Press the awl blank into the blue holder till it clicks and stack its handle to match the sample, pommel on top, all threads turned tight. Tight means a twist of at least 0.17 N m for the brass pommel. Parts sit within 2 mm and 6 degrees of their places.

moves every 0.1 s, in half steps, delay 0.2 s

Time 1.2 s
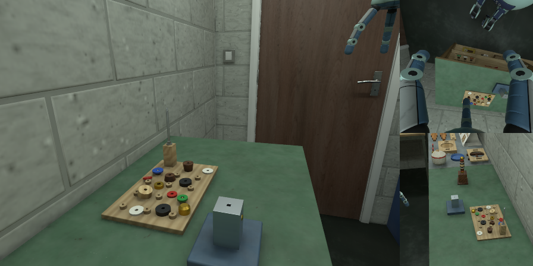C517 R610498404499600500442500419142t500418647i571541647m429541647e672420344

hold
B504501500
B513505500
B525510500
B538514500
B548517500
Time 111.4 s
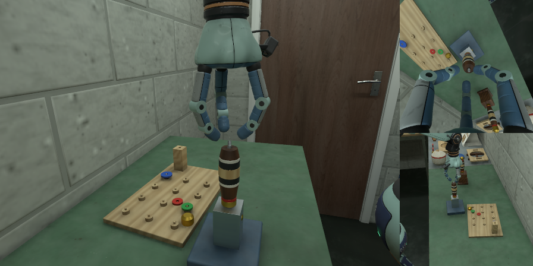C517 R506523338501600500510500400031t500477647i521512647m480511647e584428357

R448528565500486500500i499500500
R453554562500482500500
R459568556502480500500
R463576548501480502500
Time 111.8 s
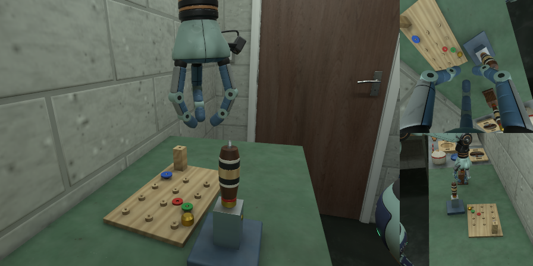C517 R496528352501600499520499402027t500479647i518511646m482510647e575432360

R466582545500480502500
R469584542500480502500
R470586538501480502500
R473584534501482502500
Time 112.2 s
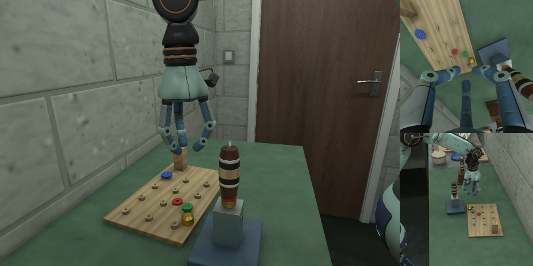C517 R488546362501600499535499406027t500479647i518511646m481510647e564440364

R480578528500486502500
R485568519500492502500
R491554510501496502500
R497540503
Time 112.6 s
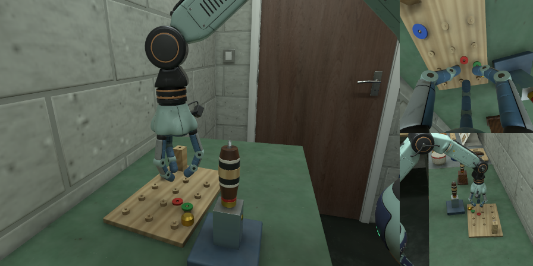C517 R483562368500600499544499410027t500479647i518511646m481510647e554449366

R502522500
R500506500500500500500
R500500498
R500500498
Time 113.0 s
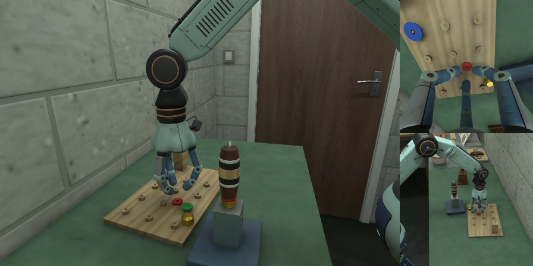C517 R483568369500600500545500411027t500479647i518511646m481510647e552452367

hold
hold
R500512500
R500526498
R500532498
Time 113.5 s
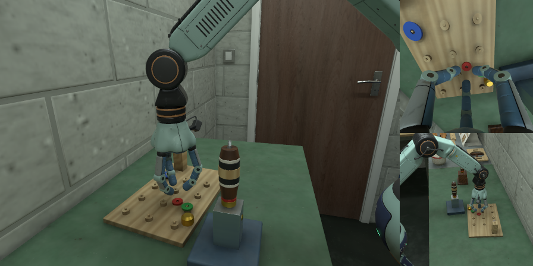C517 R483568368500600500545500411027t500479647i518511646m481510647e551452367

R500528498
R500522500
R500516500
hold
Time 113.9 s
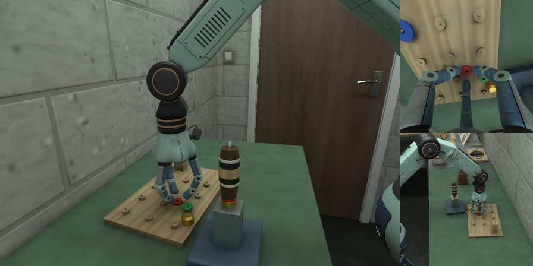C517 R483575368500600500545500411027t500479647i518511646m481510647e549455367

hold
Rt500506500i497497500m505498500
hold
Rt500506500i496498500m505497500
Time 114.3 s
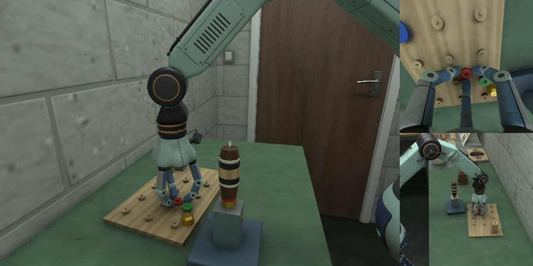C517 R483576368500600500545500411025t500480647i518511646m482510647e549456367

Rt500506500i496498500m505497500
Rt500502499i499500500m502499499
Rt500506496i493496496m508495495
hold
Rt500506498i492495497m508495497
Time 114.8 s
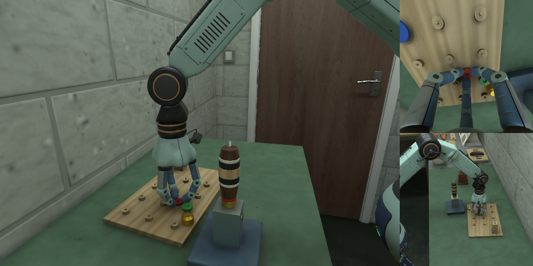C517 R483576368500600500545500411017t500485647i515509647m486509647e549456367

Rt500505499i493496497m507496497
Ri492496497m508496497
Rt500506497i491495495m509495495
Rt500507497i490494495m510494495
R500500500t500508496i489494494m511494494
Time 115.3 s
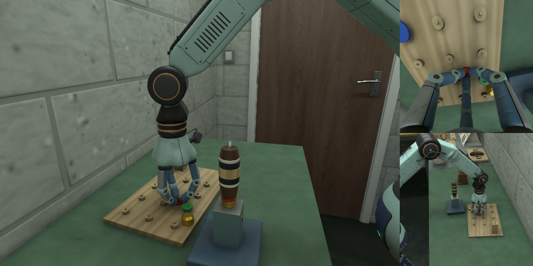C517 R483575368500600500545500411010t500489646i513507646m489507646e549455367

R500496500i488493493m512493493
R500484500t500509495i487492492m513492492
R502470500t500510495i486492492m514492492
R503454497t500511494i485491491m515491490
R506440493t500512493i484491490m516491489
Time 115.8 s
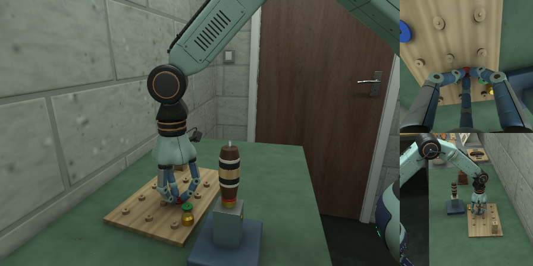C517 R483573368500600500545500411010t500489646i513507646m489506646e550454367

R510426486t500513493i483490489m517490489
R516416477
R524414469
R528416462
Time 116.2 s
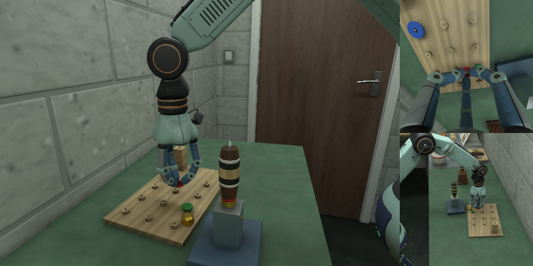C517 R484559366500600500545500411010t500489646i513507646m489506646e558445365

R529414460
R529416460
R530418456
R535424453
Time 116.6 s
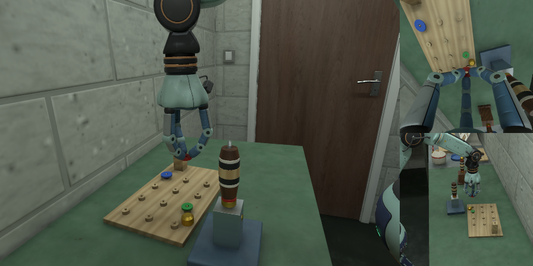C517 R491540358499600500545500411010t500489646i513507646m489506646e570436361

R539432444
R543442439
R542462441
R541480444
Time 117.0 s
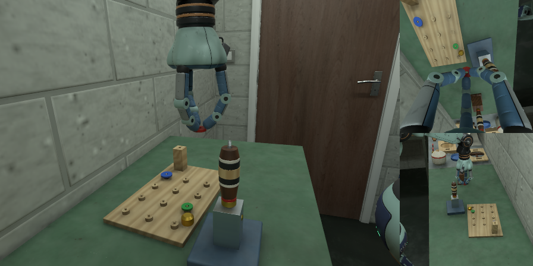C517 R499523346499600500545500411010t500489646i513507646m489506646e581429359

R532494457
R523500467
R513502483
hold
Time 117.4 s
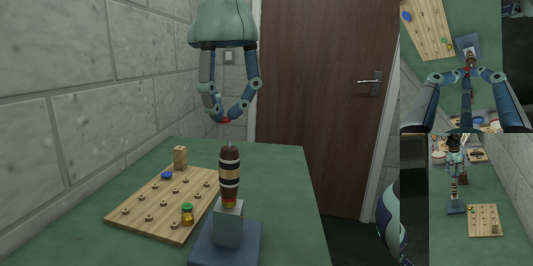C517 R507519335500600500545500411010t500489646i513507646m489506646e586427357

hold
hold
R499516504501500496500
R500532508503500495500
